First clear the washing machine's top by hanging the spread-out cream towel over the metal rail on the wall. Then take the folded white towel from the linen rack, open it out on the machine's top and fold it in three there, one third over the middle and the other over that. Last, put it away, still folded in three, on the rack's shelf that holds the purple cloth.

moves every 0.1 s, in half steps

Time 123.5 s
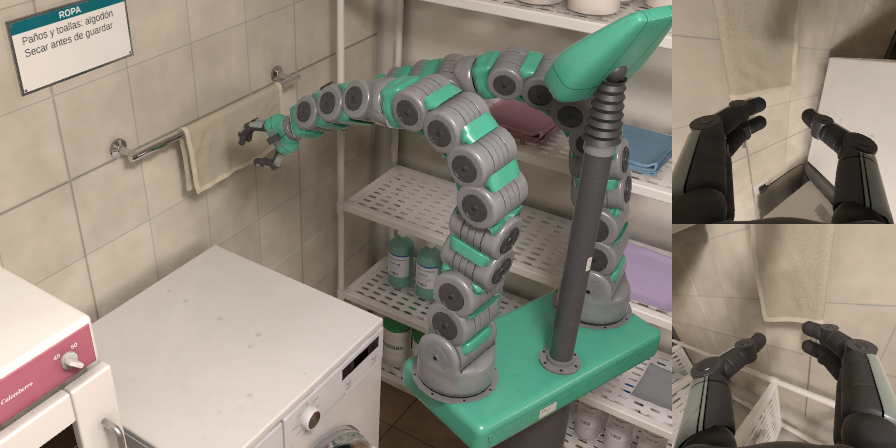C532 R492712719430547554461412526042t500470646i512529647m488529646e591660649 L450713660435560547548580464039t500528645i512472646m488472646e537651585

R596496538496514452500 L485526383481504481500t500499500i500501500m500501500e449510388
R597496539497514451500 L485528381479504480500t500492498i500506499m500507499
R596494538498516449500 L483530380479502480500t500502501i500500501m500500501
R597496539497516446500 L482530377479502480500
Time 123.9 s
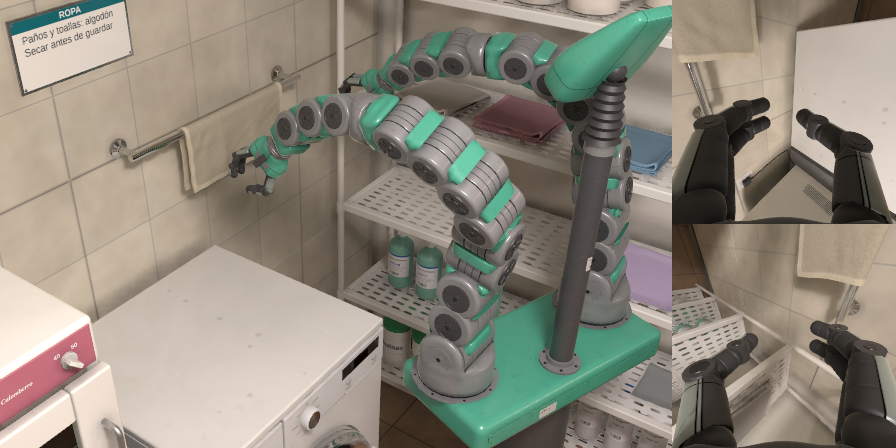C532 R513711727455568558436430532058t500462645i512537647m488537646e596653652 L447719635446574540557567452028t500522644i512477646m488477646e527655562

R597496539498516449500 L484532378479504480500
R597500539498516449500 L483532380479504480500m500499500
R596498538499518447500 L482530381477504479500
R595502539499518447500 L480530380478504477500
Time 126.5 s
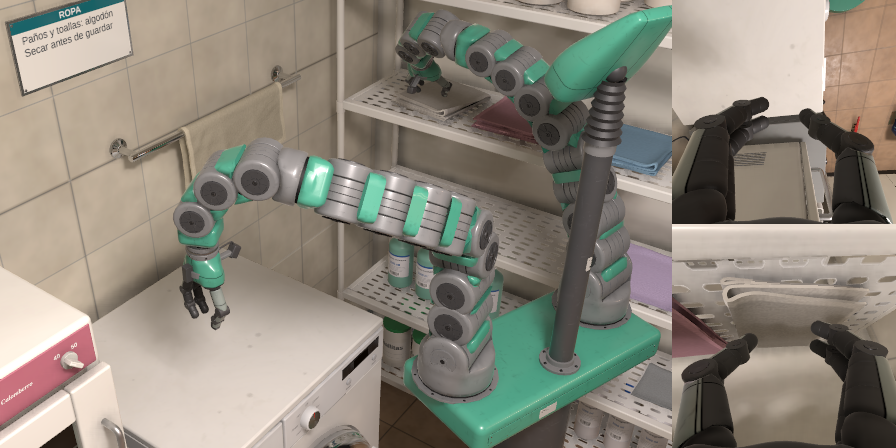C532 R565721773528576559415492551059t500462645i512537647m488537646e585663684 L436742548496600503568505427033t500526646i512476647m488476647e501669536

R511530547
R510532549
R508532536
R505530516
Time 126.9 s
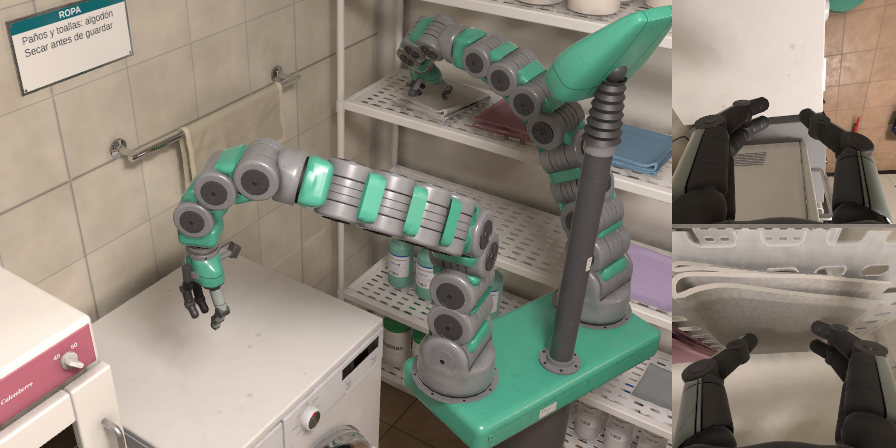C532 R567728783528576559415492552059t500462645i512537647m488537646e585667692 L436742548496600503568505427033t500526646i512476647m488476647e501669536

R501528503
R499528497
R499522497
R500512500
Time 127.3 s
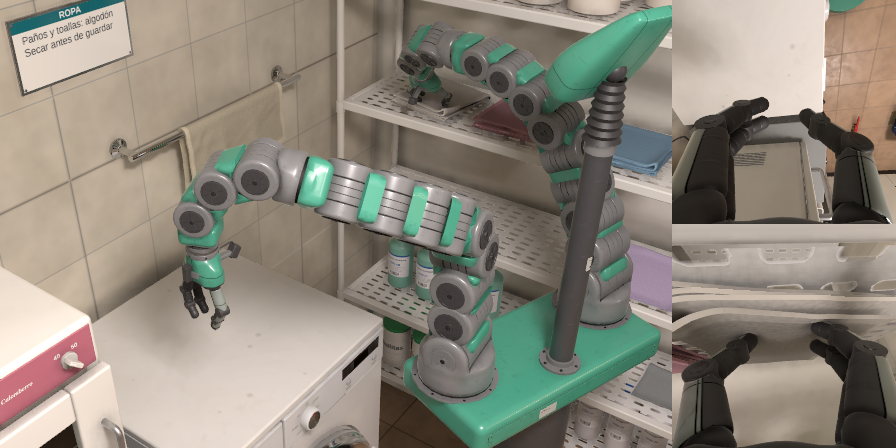C532 R567733783528575559415491551059t500462645i512537647m488537646e585669692 L436742548496600503568505427033t500526646i512476647m488476647e501669536

hold
Ri500501500
hold
R501504498t500505500i500495500m500495500
R501502498
R500502500t500505500m500495500
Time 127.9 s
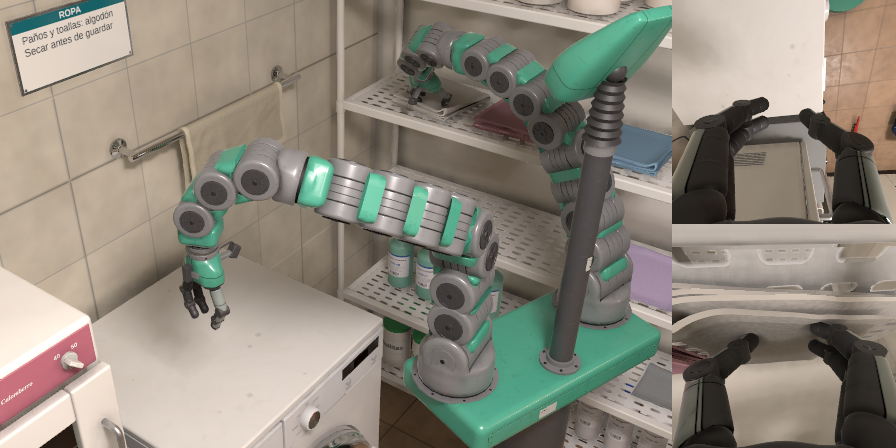C532 R567733783528576559415491551054t500464646i512536646m488534646e585669692 L436742548496600503568505427033t500526646i512476647m488476647e501669536

R500502500t500505500i500495500m500495500
Rt500505500i500495500m500495500
Rt500505500i500495500m500495500
Rt500505500i500495500m500495500
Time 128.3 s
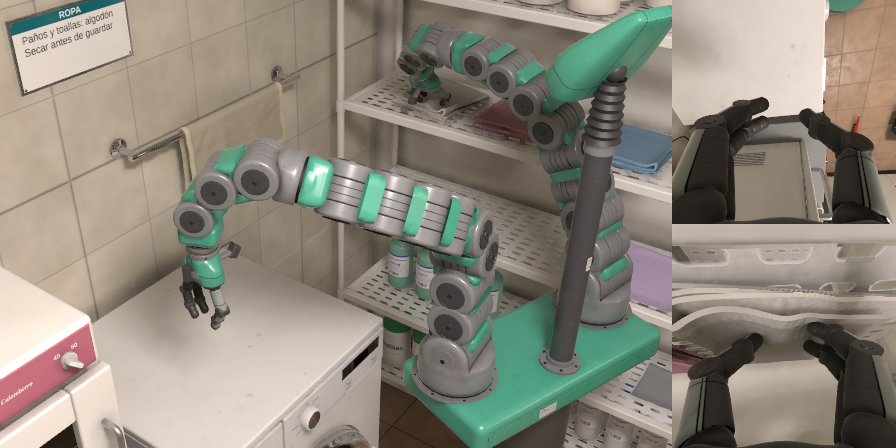C532 R567733783528576559415491551046t500468646i512533647m488529647e585669692 L436742548496600503568505427033t500526646i512476647m488476647e501669536

Rt500505500i500495500m500495500
Rt500505500i500495500m500495500
Rt500506500i500495500m500495500
Rt500506500i500495500m500495500
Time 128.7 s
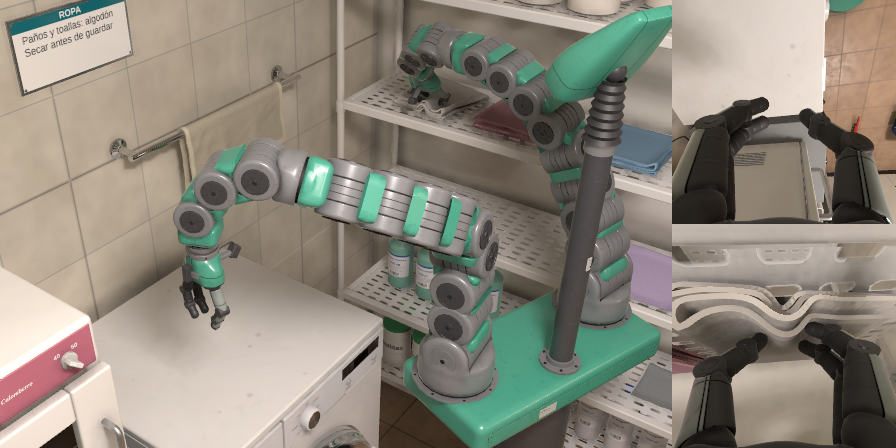C532 R567733783528576559415491551036t500473646i512530647m488523646e585669692 L436742548496600503568505427033t500526646i512476647m488476647e501669536

Rt500506500i500494500m500495500
Rt500506500m500495500
Rt500506499i500494499m500495500
Rt500506499i500494499m500495500
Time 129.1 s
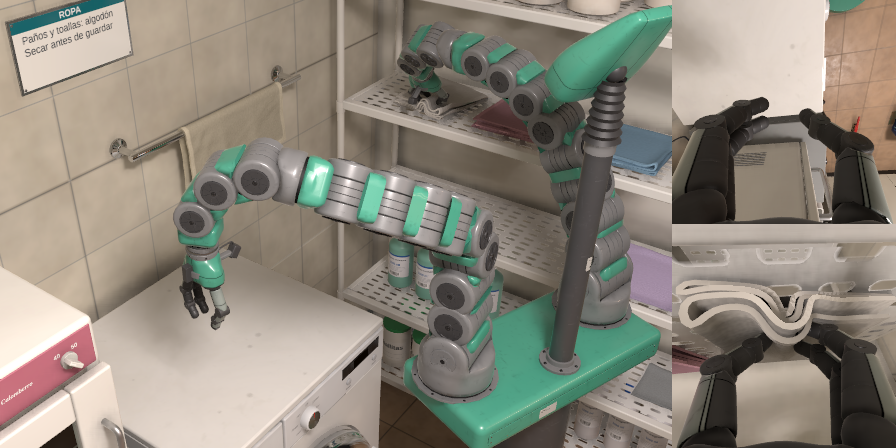C532 R567733783528576559415491551026t500480646i512527647m488518647e585669692 L436742548496600503568505427033t500526646i512476647m488476647e501669536

Rt500506500m500495500
Ri500495500m500495500
Rt500506500i500495500m500494500
Rt500507499i500495500m500494499
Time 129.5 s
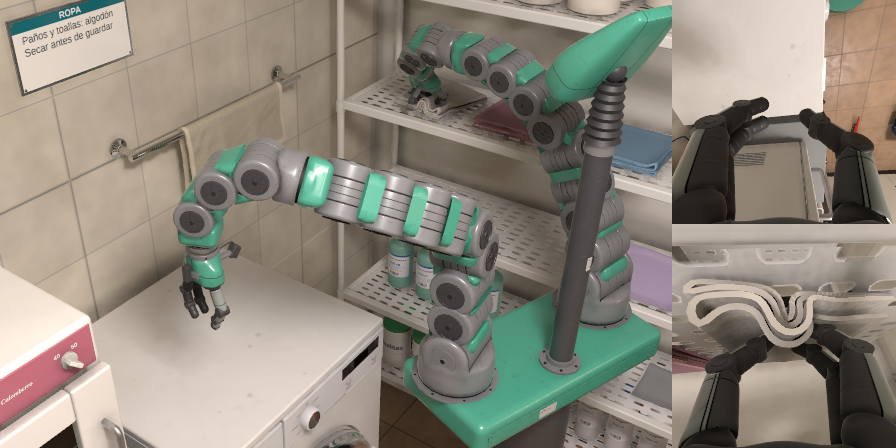C532 R567733783528576559415491551019t500483646i512525647m488514648e585669692 L436742548496600503568505427033t500526646i512476647m488476647e501669536

Rt500507499i500494499m500493499
Rt500502499i500493499m500492499
hold
Rm500497499
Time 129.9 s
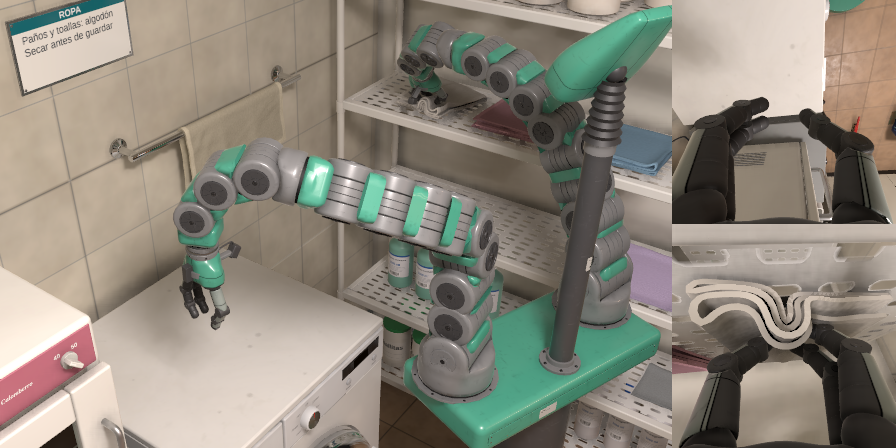C532 R567733783528576559415491551017t500483647i512523647m488511648e585669692 L436742548496600503568505427033t500526646i512476647m488476647e501669536

R503504499i500494499
hold
Ri500498499m500495498
Rt500512495i500492497m500488495
Rt500521490i500485495m500482492
Rt500527486i500480493m500478489
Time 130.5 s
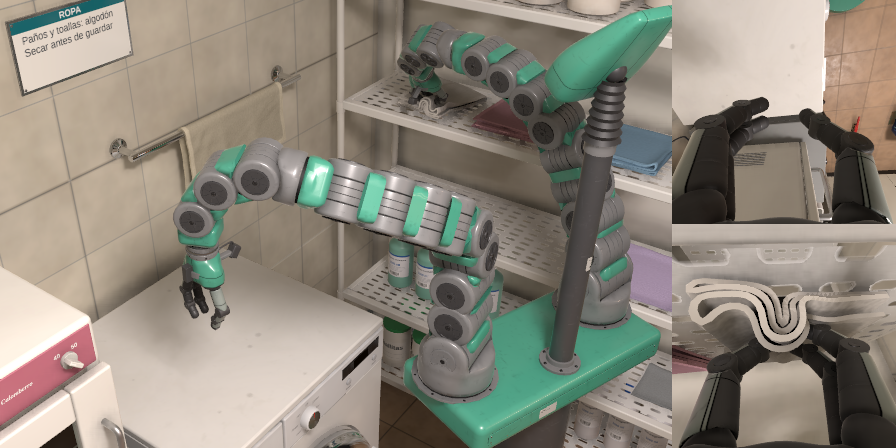C532 R567733783528576559415491551011t500487645i512518646m488510647e585669692 L436742548496600503568505427033t500526646i512476647m488476647e501669536

R501496498t500524487m500479490
R496470491498498499500
R491442479498496499500
R485430465499490497500
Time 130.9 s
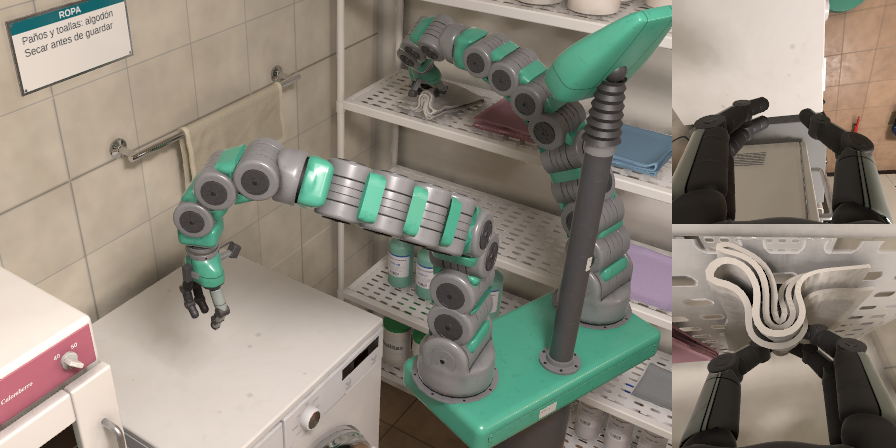C532 R566725780526576559413492549009t500487645i512516645m488510647e586666690 L436742548496600503568505427033t500526646i512476647m488476647e501669536

R483434452501482498500
R479440434502472496500e535454435
R477446420502464496500
R476450405502460496500
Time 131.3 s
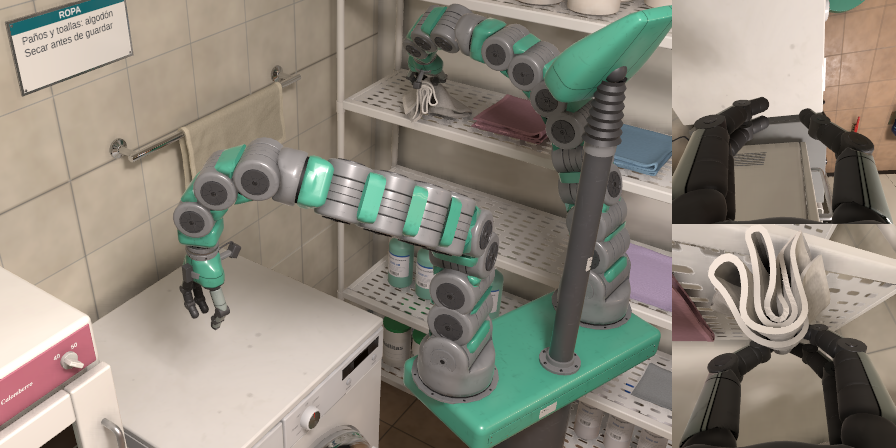C532 R561712765514574565404493528008t500488644i512517645m488510647e593657676 L436742548496600503568505427033t500526646i512476647m488476647e501669536

R474454400502462501500
R477462395500466504500
R475464394500468509500
R476468396498470512500
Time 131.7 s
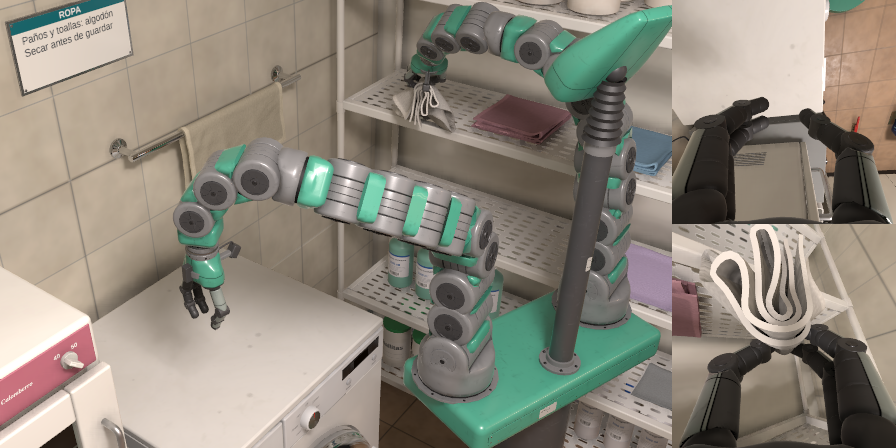C532 R555704742494573568401489503008t500489644i512517646m488510647e606648657 L436742548496600503568505427033t500526646i512476647m488476647e501669536

R479470405498476512500t500521489
R487484443498486508500
R494496481
hold
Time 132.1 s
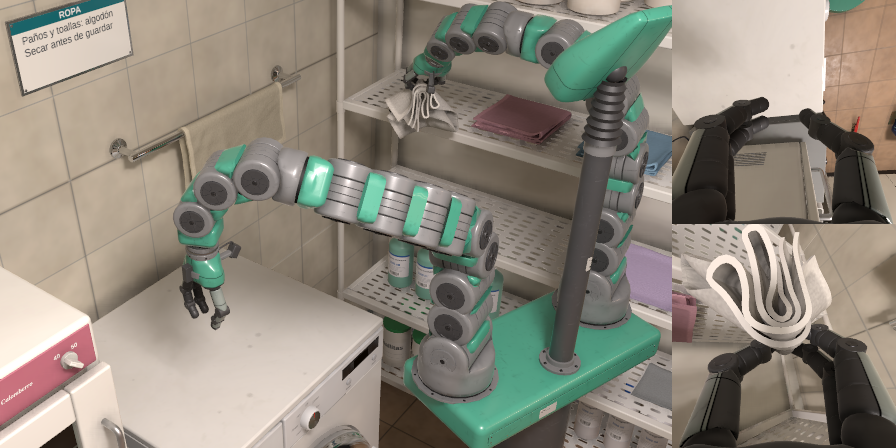C532 R552701732484573566401484495008t500489644i512517646m488511647e614646648 L436742548496600503568505427033t500526646i512476647m488476647e501669536

hold
hold
hold
R465512468492486498500
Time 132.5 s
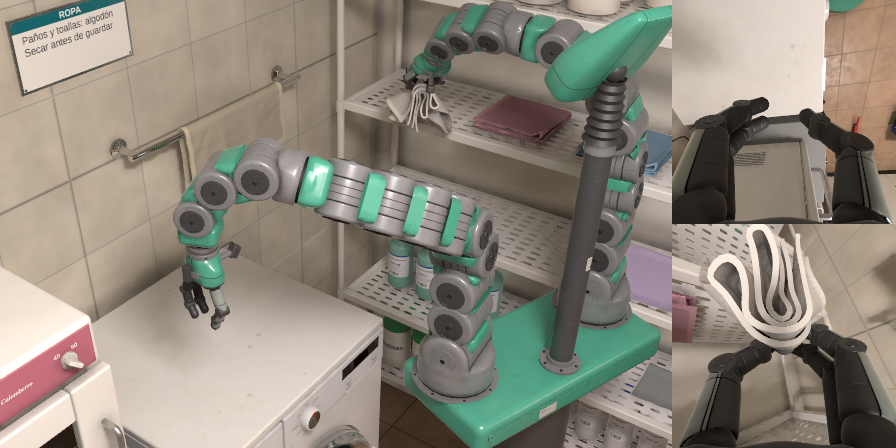C532 R552701732484574565402484494008t500489644i512517646m488511647e614645648 L436742548496600503568505427033t500526646i512476647m488476647e501669536

R429524434483472498500
R413530421481468497500
R413532421480466499500
R415530422482466499500
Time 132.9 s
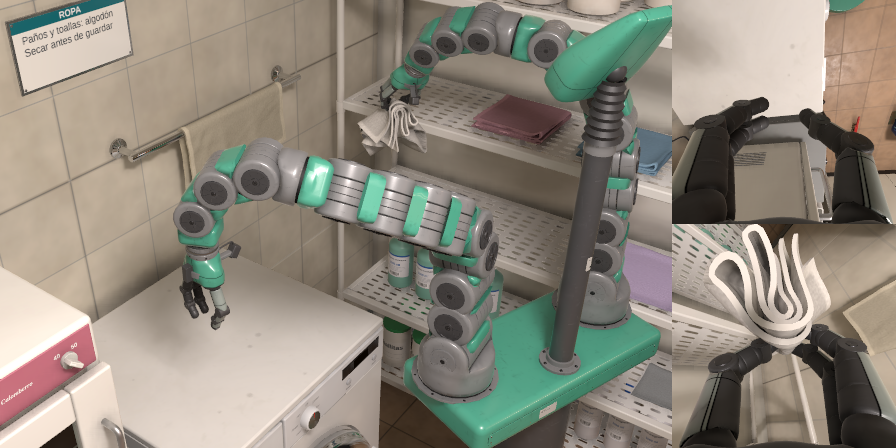C532 R533708714471582549405484473007t500490644i512517646m488510647e610646651 L436742548496600503568505427033t500526646i512476647m488476647e501669536

R416528423483466502500
R415530422485466503500
R414530424486466504500
R408530430493466505500
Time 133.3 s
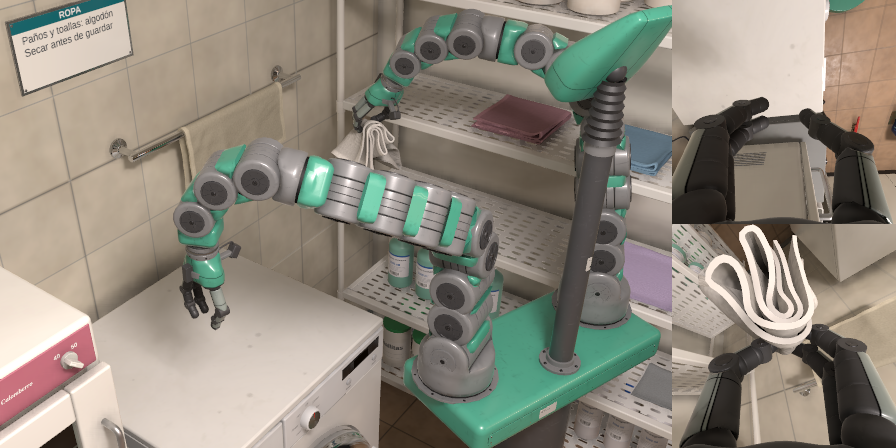C532 R514714698460586533415479453007t500490643i512517646m488510647e602649654 L436742548496600503568505427033t500526646i512476647m488476647e501669536

R403528435499468506500
R400526437501470507500
R398528441503470506500
R399528443505470507500
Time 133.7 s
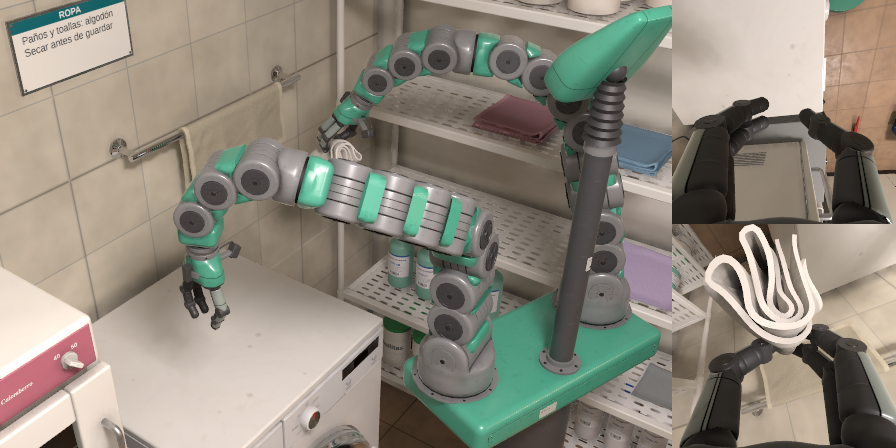C532 R492720684451584524428477435006t500491643i512518646m488510647e589654653 L436742548496600503568505427033t500526646i512476647m488476647e501669536

R397524442507472508500
R395524441507472508500
R398528441507472508500
R399526443509472509500
